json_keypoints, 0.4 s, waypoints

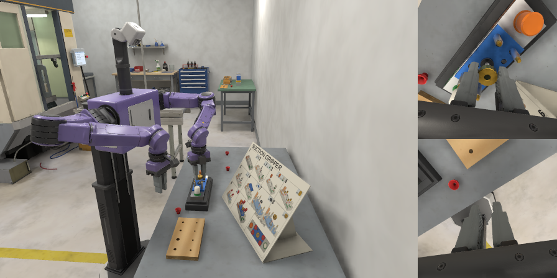R 388 -279 163, 0 0 -100, -10 -99 0, 18. L 444 -40 107, 0 0 -100, 69 72 0, 27. Base. Camera 913 -1056 689, -36 87 -34, 93 37 -2
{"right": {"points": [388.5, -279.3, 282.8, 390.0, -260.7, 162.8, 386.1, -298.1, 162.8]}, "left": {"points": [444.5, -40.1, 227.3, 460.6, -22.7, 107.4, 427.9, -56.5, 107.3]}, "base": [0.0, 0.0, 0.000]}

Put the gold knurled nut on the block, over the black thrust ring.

{"right": {"points": [388.4, -279.1, 282.9, 389.9, -260.6, 162.8, 386.1, -298.0, 162.9]}, "left": {"points": [444.0, -39.9, 212.9, 455.7, -26.9, 92.9, 431.6, -51.9, 92.9]}, "base": [0.2, 0.0, 0.000]}
